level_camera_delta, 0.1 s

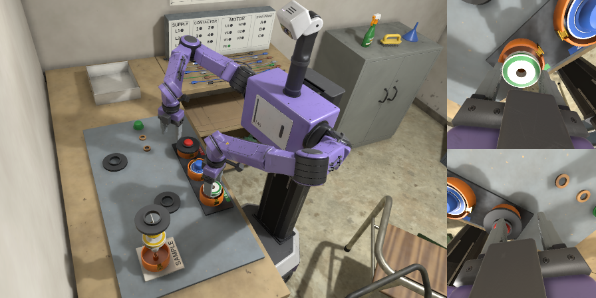R -130 947 1087, 0 100 -1, -90 1 45, 57. L 50 985 850, 0 100 0, 44 0 90, 67. Base. Camera 1078, 6 68 73, 100 -9 0

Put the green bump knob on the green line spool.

R437507557501500500500 L500500500500500500490 B500500500
